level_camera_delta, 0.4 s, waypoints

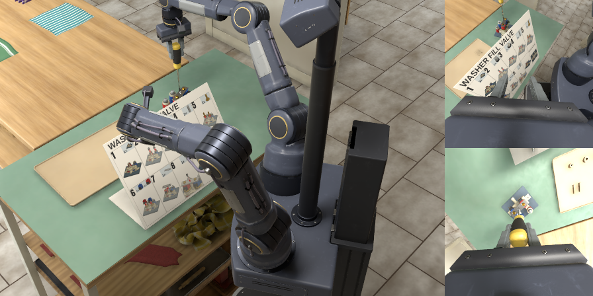R -189 1124 1697, 0 100 0, -88 0 -47, 29. L -193 1043 1187, 17 74 65, 97 0 -26, 46. Base. Camera 1383, -2 68 73, 100 2 0

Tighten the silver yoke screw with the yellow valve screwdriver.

R501510500501524500471 L500500500
